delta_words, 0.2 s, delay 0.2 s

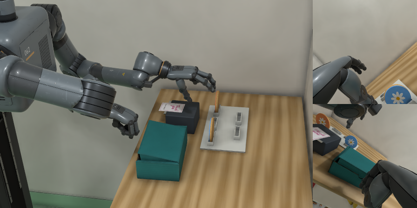R -131 897 1358, 8 100 -1, 95 -8 -32, 0, tips 23 44 81, 24 47 124, 6 44 75, -13 40 67. L 119 805 1476, 57 82 -5, -80 56 23, 84, tips 17 3 124, 28 -97 125, 6 -97 125, -13 -40 66. Base. Camera 1781, -2 50 87, 100 4 0

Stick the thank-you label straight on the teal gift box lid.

R right 0t500500500i500501500m500501500r500500500 L right 1 up 14 away 35 tipaway 16 cw 3 tipright 10 close 1t500500500i500501500m500501499r500500500 B500500500
